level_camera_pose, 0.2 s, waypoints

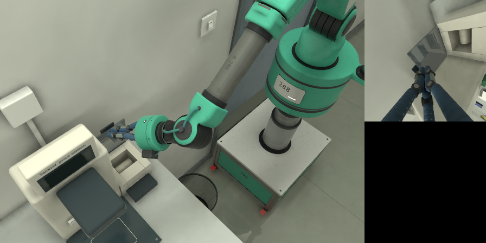R -193 802 546, -81 50 31, 47 87 -18, 2. Camera 1902, 2 80 60, 100 -3 0
R452700386419550531547587482002

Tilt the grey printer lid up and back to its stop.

R448700390419550531546587482000
